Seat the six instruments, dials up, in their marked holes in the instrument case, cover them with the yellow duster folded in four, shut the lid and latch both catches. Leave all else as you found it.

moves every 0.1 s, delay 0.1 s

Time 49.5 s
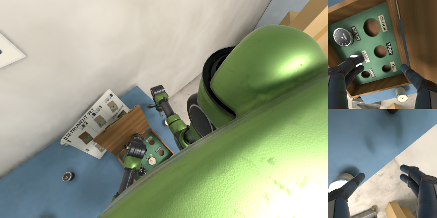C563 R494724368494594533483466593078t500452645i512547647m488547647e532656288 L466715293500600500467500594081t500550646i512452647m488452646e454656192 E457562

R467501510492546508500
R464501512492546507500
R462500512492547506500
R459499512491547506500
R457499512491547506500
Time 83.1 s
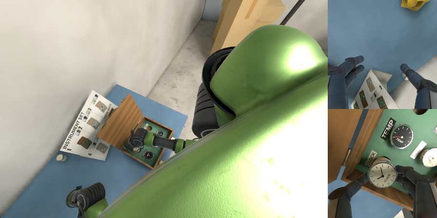C563 R456728293500600500599500515053t500465645i512536646m488534647e555654275 L405698230474597503406476476081t500549646i512451647m488452647e486642162 E457562

R500515500
R500514500
R500514500
R501515500
R502515501
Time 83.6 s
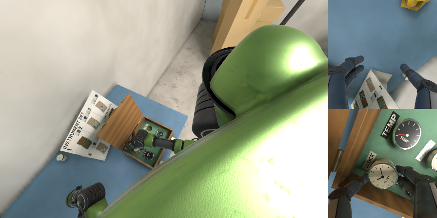C563 R455734293500600500599500515051t500465644i512534646m488532646e553655276 L405698230474597503406476476081t500549646i512451647m488452647e486642162 E457562

R502513501 L500499502
R501508501
hold
hold
hold
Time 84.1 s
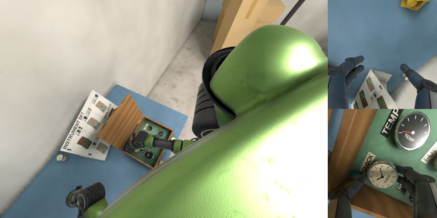C563 R456739293500600500599500515051t500465644i512534646m488532646e552655276 L405698230474597503406476476081t500549646i512451647m488452647e486642162 E457562

hold
Rt500513498i500488498m500489498 L489504503499501499500t500498500i500502500m500502500
Rt500501500i500499500m500499500 L475508506499502498500t500494500i500505500m500505500
Rt500499500i500501500m500501500 L458513509498504497500t500498500i500502500m500502500
Rt500498500i500503500m500503500 L446516511498505496500t500501500i500499500m500499500
